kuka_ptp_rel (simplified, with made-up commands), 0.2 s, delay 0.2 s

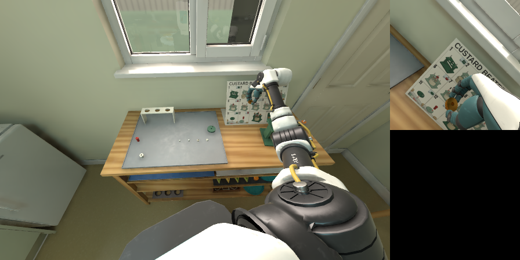R joints 38 51 66 45 -74 -8, 518 -630 1069, 0 0 -100, 98 -21 0, 23, tips 16 27 124, 24 65 126, 7 64 126, -10 43 55, -22 42 51. Torso joints 441. Base. Head -25 48. Camera 66 -42 1542, 60 -28 -75, -42 -91 0

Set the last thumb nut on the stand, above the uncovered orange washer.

PTP_REL {A1 -0.09, A2 -0.10, A3 0.41, A4 -0.23, A5 -0.17, A6 0.30}
GRIP(8.1)
SET_base({forward -4.8, left -30.9, turn_left -4.72})
